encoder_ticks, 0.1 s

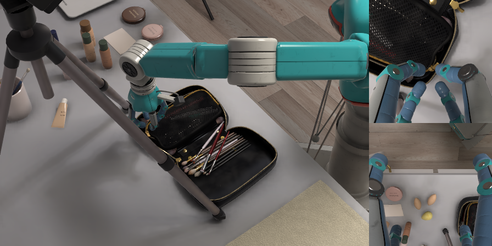R joints 107 39 -73 84 107 -97 -21, 477 -77 248, 0 0 -100, 0 100 0, 126, tips 0 -73 123, 72 0 123, 0 72 123, -72 0 123. L joints 107 53 -122 69 -54 64 148, 580 327 88, -1 -1 -100, -58 82 0, 22, tips 0 18 123, 18 0 123, 0 -17 123, -18 0 123. Torso joints 333. Camera 261 1191 1175, 16 -62 -77, -98 -20 -5
3264,2494,1222,3008,3265,945,1812,126,0,-73,123,72,0,123,0,72,123,-72,0,123,3268,2649,663,2838,1439,2782,3727,22,0,18,123,18,0,123,0,-17,123,-18,0,123,333

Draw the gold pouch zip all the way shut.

3265,2494,1222,3008,3265,945,1812,126,0,-73,123,72,0,123,0,72,123,-72,0,123,3247,2641,664,2821,1435,2769,3718,22,0,18,123,18,0,123,0,-18,123,-18,0,123,333
